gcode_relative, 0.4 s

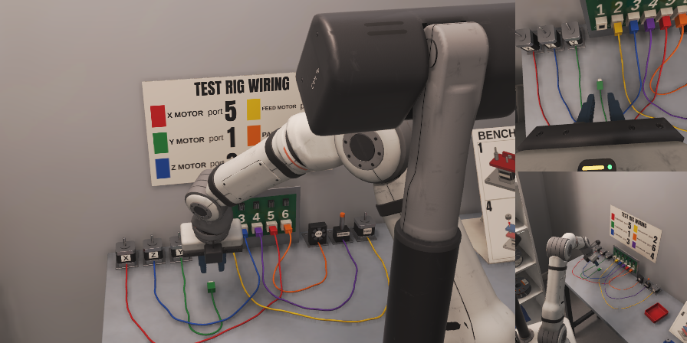R 442 461 935, 39 11 -91, 29 -96 1, 24. Camera -502 225 1597, 89 14 -43, 15 -99 -1

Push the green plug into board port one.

G91 G1 X-2.7 Y1.8 Z-4.2
